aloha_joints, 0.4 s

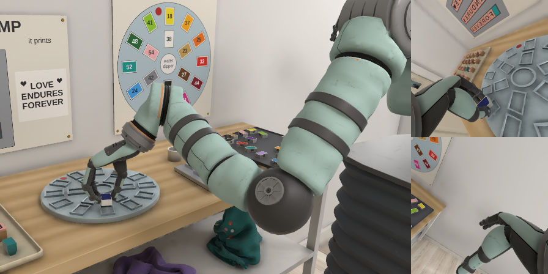R joints 77 82 -54 116 -134 90 -151, 506 -268 1110, 0 0 -100, 100 0 0, 81, tips 13 -10 103, 18 89 104, 3 90 105. L joints -4 36 20 111 41 -116 103, 335 562 845, 0 5 -100, -24 -97 -4, 14, tips 13 -26 104, 17 -52 105, 3 -53 105. Torso joints 266. Base. Camera -345 806 1199, 79 -53 -31, -55 -84 5
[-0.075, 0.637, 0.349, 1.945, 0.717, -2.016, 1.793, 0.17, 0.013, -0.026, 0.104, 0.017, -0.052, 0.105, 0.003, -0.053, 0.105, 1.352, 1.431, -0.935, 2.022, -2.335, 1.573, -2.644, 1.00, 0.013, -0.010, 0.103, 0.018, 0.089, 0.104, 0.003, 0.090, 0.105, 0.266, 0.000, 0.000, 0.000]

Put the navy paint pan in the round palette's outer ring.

[-0.084, 0.635, 0.332, 1.930, 0.689, -1.979, 1.792, 0.00, 0.015, -0.042, 0.099, 0.017, -0.041, 0.102, 0.004, -0.048, 0.104, 1.352, 1.431, -0.935, 2.022, -2.335, 1.573, -2.644, 1.00, 0.013, -0.010, 0.103, 0.018, 0.089, 0.104, 0.003, 0.090, 0.105, 0.266, 0.000, 0.000, 0.000]
